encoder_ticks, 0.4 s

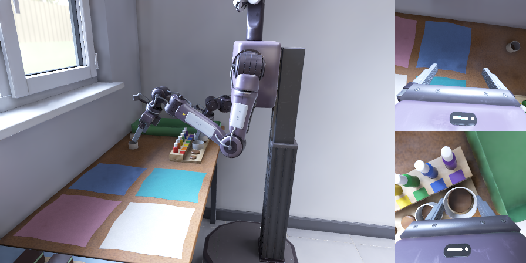R joints -36 29 -19 134 19 -79 35, 309 -222 51, 29 -11 -95, -36 -93 0, 74. L joints 5 5 -12 118 3 -93 9, 529 171 185, 50 -1 -87, 0 -100 1, 110. Torso joints 770. Base. Camera 109 1301 606, 14 -94 -33, -99 -15 1
1643,2382,1837,3572,2269,1150,2447,74,2106,2106,1916,3392,2086,993,2154,110,770,0,0,2048

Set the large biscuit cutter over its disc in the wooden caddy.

1646,2380,1836,3568,2269,1151,2446,72,2105,2107,1916,3392,2086,993,2154,110,770,0,0,2048
